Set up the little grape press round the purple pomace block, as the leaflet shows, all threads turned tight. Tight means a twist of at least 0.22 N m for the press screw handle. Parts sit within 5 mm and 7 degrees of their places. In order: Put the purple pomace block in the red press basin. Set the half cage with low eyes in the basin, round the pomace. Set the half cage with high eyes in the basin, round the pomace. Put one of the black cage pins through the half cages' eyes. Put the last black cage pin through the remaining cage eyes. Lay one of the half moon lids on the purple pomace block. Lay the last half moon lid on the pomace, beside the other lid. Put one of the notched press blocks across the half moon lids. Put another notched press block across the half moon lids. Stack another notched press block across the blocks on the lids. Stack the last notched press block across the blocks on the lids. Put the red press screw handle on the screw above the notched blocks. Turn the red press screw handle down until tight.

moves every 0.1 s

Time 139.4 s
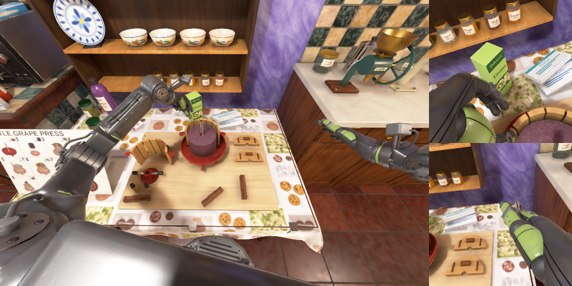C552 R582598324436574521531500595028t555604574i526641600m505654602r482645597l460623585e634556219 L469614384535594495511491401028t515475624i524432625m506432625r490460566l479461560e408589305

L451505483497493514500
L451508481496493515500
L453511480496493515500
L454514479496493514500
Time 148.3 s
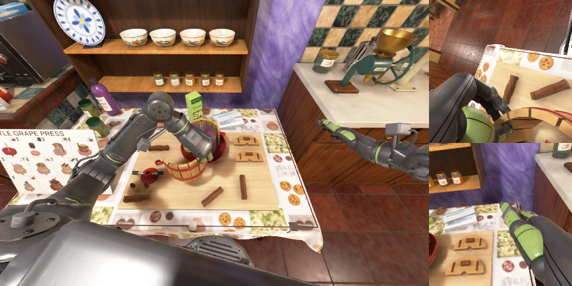C552 R582598324436574521531500595028t555604574i526641600m505654602r482645597l460623585e634556219 L489612323504597524418490557006t515465625i523443626m505444624r490457556l478458551e414601300

L513500508500525500500e514485522
L510504515500525500500e512482522
L507508522500524500500e514482521
L503509524500521500500e512482518
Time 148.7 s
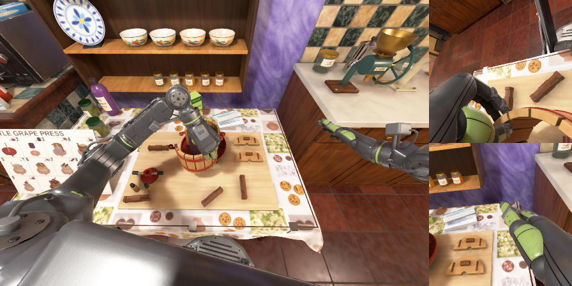C552 R582598324436574521531500595028t555604574i526641600m505654602r482645597l460623585e634556219 L494614330512597520445490583006t515465625i523443626m505444624r490457556l478458551e420594309

L500508522500516500500e509485514
L498505515501509500500
L498501506
L499498500
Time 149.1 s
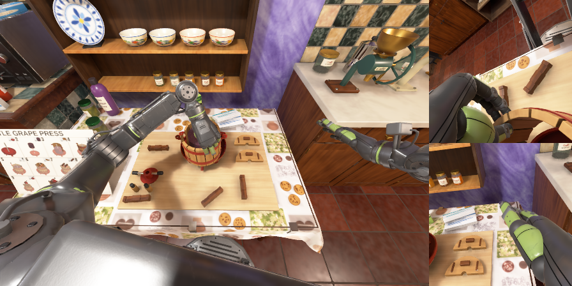C552 R582598324436574521531500595028t555604574i526641600m505654602r482645597l460623585e633556219 L494617336516597517459490591006t515465625i523443625m505444624r490457556l478458551e422590312

hold
hold
hold
hold
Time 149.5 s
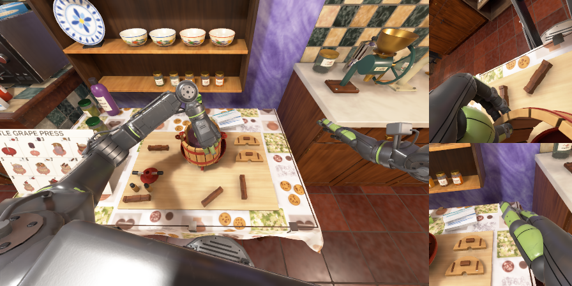C552 R582598324436574521531500595028t555604574i526641600m505654602r482645597l460623585e634556219 L494617336516597518459490591006t515465625i523443625m505444624r490457556l478458551e422590313

L498499500
Lt500475489
hold
L498498499
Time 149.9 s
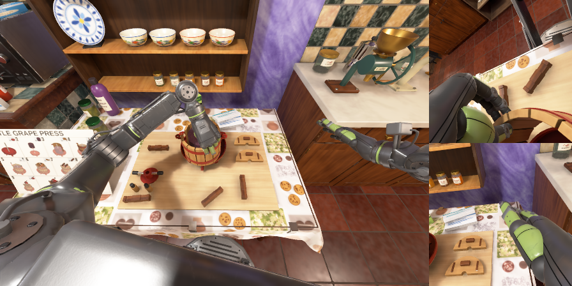C552 R582598324436574521531500595028t555604574i526641600m505654602r482645597l460623585e634556219 L494617337515597518459490591006t515464624i523443625m505444624r490457556l478458551e422590313

hold
hold
L498500503
L498502507
L498503509
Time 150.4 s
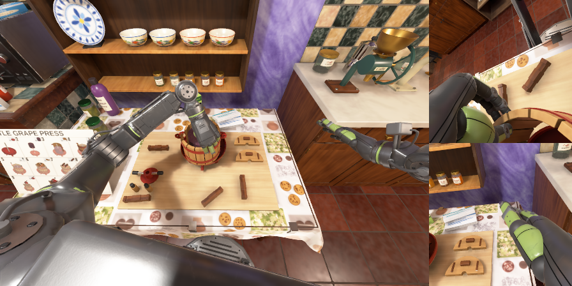C552 R582598324436574521531500595028t555604574i526641600m505654602r482645597l460623585e634556219 L494618338515597518459490590006t515464624i523443625m505444624r490457556l478458551e423589313

L498503510501501501500
L498503516
L499502521
L500503521
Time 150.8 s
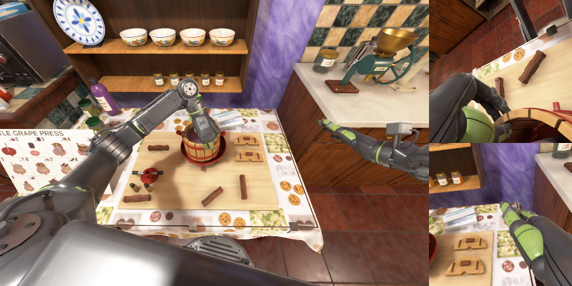C552 R582598324436574521531500595028t555604574i526641600m505654602r482645597l460623585e634556219 L493620345515597518460490591006t515465624i523443625m505444624r490457556l478458551e426588315

L500504516
L499505510
L499504505
L499504502
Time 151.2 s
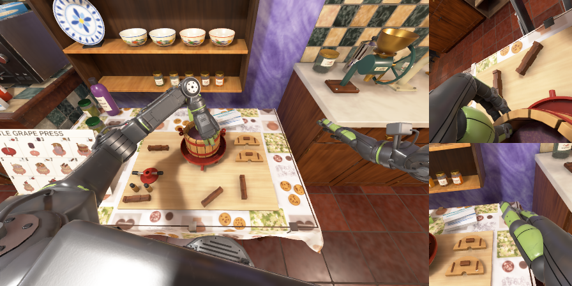C552 R582598324436574521531500595028t555604574i526641600m505654602r482645597l460623585e633556219 L494622351515597518460490591006t515464624i523443625m505444624r490457556l478458551e429587316

L499506500
L499507499
L498507499
L498506500i498515494m501505498
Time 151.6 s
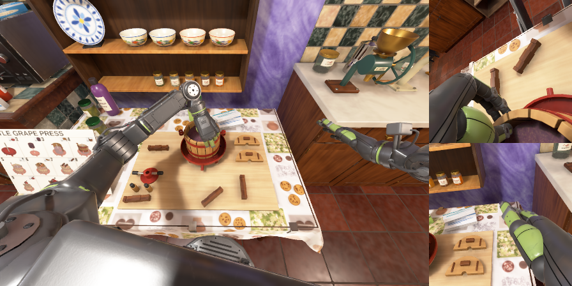C552 R582598324436574521531500595028t555604574i526641600m505654602r482645597l460623585e633556219 L494626351515597518460489591006t515464624i523443625m505444624r490457556l478458551e429588315

L499504500
L499501499
hold
L499499499500500500500
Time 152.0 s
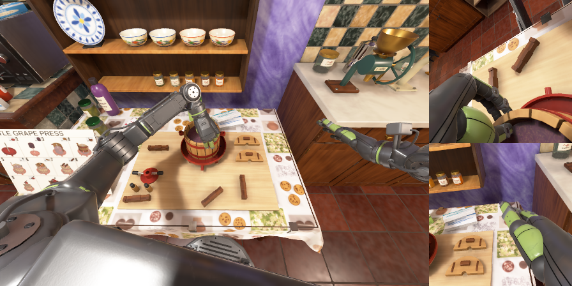C552 R582598324436574521531500595028t555604574i526641600m505654602r482645597l460623585e634556219 L493627351515597518459490591006t516465624i526443625m507444624r490457556l478458551e429589315

hold
hold
L500497499
L500496499500499500500
L501496499
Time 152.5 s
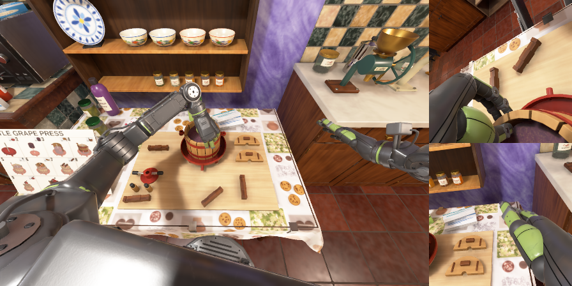C552 R582598324436574521531500595028t555604574i526641600m505654602r482645597l460623585e634556219 L494627351515597517458490590006t515465624i526444625m507443624r490457556l478458551e429589315

L501498499501499500500
L500500499
L499501499
hold
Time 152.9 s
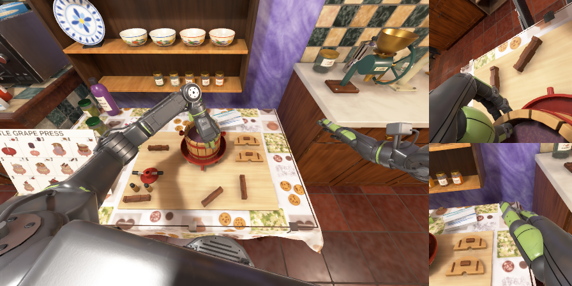C552 R582598324436574521531500595028t555604574i526641600m505654602r482645597l460623585e634556219 L494627351515597518458490590006t516465624i526443625m507443624r490457556l478458551e429589315

hold
hold
Lt501475489i495515493m499505499
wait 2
L499500499500500500500t501487496i498508497m500502499
Lt501500500i501500500m501500500
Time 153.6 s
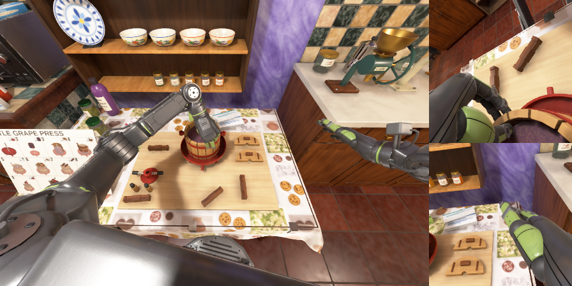C552 R582598324436574521531500595028t555604574i526641600m505654602r482645597l460623585e634556219 L494627351515597518458490590007t515465625i524443625m506444624r490457556l478458551e429589315

Lt500502500i501498500m501498500
Lt500503500i501496500m500495500
Lt500504499i500493500m500493500r500501502l500501501
Li499494500r500500504l501502505
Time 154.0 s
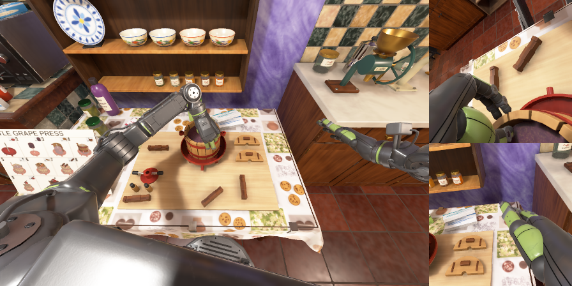C552 R582598324436574521531500595028t555604574i526641600m505654602r482645597l460623585e633556219 L494628351515597518458490590017t516470624i525438625m507438624r490458557l478459552e429589315

Lt500502500i499497500r500501504l500501503
Lm499499501r500503504l501502503
Lr500502504l501502503
Lr500501505
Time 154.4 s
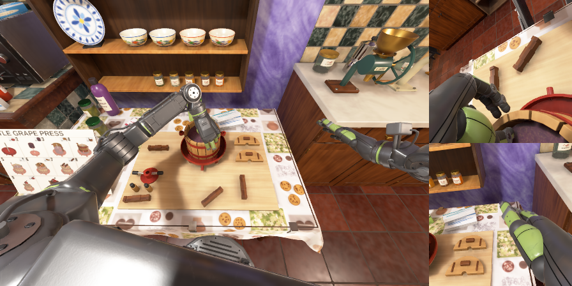C552 R582598324436574521531500595028t555604574i526641600m505654602r482645597l460623585e634556219 L494628351515597518458490590020t515471625i524436625m506436625r490460563l479462557e429589315

hold
Ll500500501
L499493499r500500501l500500501
L499485499
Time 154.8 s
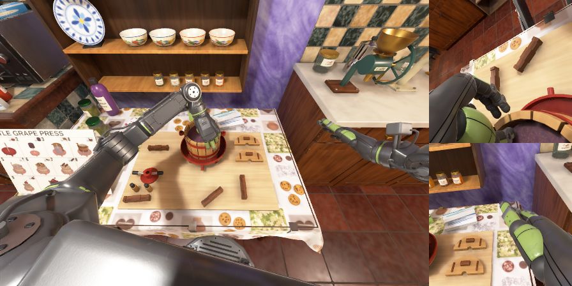C552 R582598324436574521531500595028t555604574i526641600m505654602r482645597l460623585e634556219 L494626351515597518458490590020t515471625i524436625m506436625r490460566l479462558e429589315

L499477499500499500500l500499501
L499472499499498499500
L500470497498493498500
L501471494496485497500
